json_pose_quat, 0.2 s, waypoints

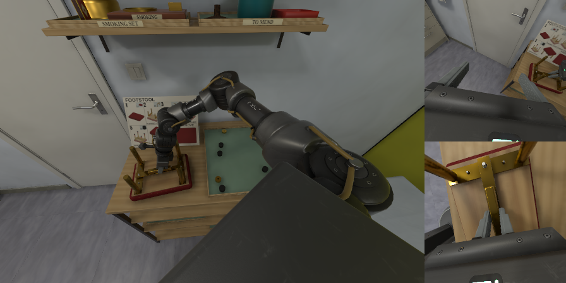R 567 -113 901, 16 30 -94, 89 -46 0, 19. L 473 393 1265, 79 -17 -59, -27 -96 -9, 110. Base. Head -41 46. Camera 111 -53 1490, 52 -45 -72, -66 -76 0
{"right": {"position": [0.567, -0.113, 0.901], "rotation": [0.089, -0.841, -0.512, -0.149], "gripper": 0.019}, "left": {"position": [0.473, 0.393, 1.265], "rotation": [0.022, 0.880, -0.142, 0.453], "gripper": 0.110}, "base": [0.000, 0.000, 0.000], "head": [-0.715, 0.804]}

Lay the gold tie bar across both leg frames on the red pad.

{"right": {"position": [0.567, -0.113, 0.897], "rotation": [0.088, -0.842, -0.510, -0.150], "gripper": 0.000}, "left": {"position": [0.473, 0.393, 1.266]}, "head": [-0.713, 0.804]}
